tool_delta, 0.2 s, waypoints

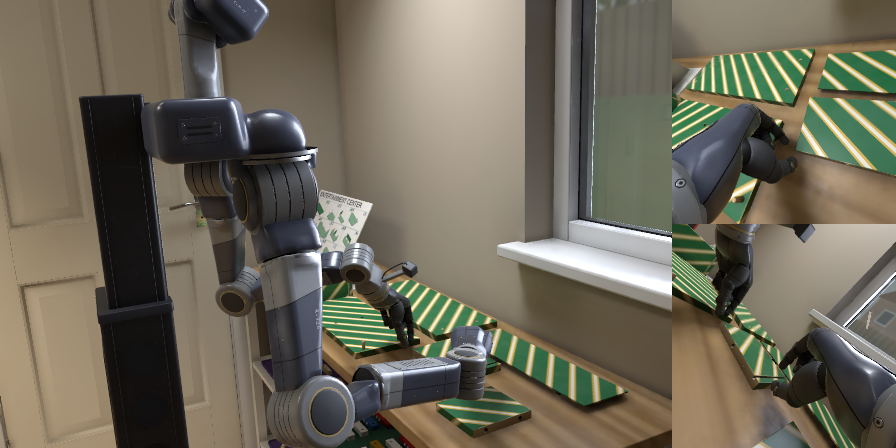R 233 522 1115, 24 75 62, 14 -66 74, 9, tips 15 29 124, 15 64 125, 6 44 74, -10 40 66, -21 39 60. L 131 532 1274, 21 96 -16, -43 -6 -90, 10, tips 15 -29 124, 16 -64 125, 7 -44 74, -10 -41 66, -21 -39 60. Base. Camera 1330, -1 20 98, 100 6 0

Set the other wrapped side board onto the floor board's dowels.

R500499502499500499501t500500500i500501500m500500500r500500500l500501500 L501498500500500499501t500500500i500500500m500500500r500500500l499500500 B500500500
